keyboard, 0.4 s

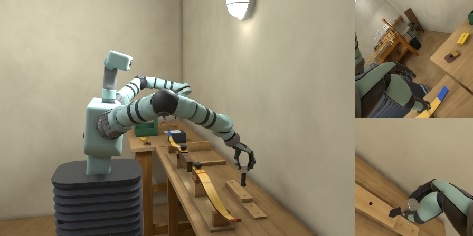R 268 433 1225, 0 100 0, 100 0 4, 22, tips 12 21 104, 18 56 105, 3 56 106. L -51 365 2005, 1 100 1, 99 -1 17, 58, tips 13 -4 105, 17 -74 105, 3 -75 106. Base. Camera 583, 0 18 98, 100 1 0

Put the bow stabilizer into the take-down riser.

R> a39 r55 w44 q9 x15
